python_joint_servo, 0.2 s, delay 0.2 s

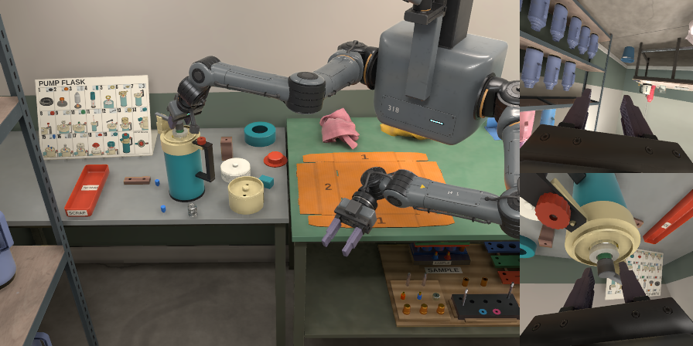R joints 97 -14 88 93 57 24 -70, 431 -634 1016, -21 -59 -78, 94 -33 0, 42. L joints 71 28 -98 117 -9 -89 106, 537 20 924, 92 0 -39, 0 100 0, 49. Torso joints 335. Base. Camera 1463 543 1876, -63 -52 -57, -62 78 -3
right.servo_j([1.697, -0.244, 1.538, 1.621, 0.991, 0.424, -1.220])
right.gripper.move(0.042)
left.servo_j([1.233, 0.484, -1.702, 2.050, -0.163, -1.561, 1.851])
left.gripper.move(0.049)
torso.move(0.335)
base.move(0.000, 0.000, 0.000)

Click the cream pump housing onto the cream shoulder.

right.servo_j([1.727, -0.278, 1.518, 1.661, 1.030, 0.441, -1.247])
left.servo_j([1.233, 0.483, -1.703, 2.051, -0.163, -1.561, 1.852])
